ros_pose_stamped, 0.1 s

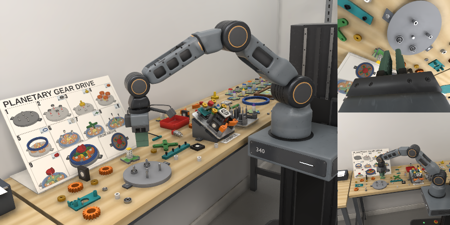R 558 -243 91, 0 0 -100, 62 79 0, 13. Base. Camera 1126 551 482, -63 -72 -29, -74 67 -7
pose: {position: {x: 0.5584, y: -0.2428, z: 0.0911}, orientation: {x: 0.327, y: 0.945, z: -0.001, w: 0.001}}
gripper: {position: 0.0128}
base: {forward: 0.0000, left: 0.0000, turn_left: 0.000}

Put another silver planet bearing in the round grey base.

pose: {position: {x: 0.5091, y: -0.2641, z: 0.0910}, orientation: {x: 0.331, y: 0.944, z: -0.002, w: 0.001}}
gripper: {position: 0.0158}
base: {forward: 0.0001, left: 0.0000, turn_left: -0.001}
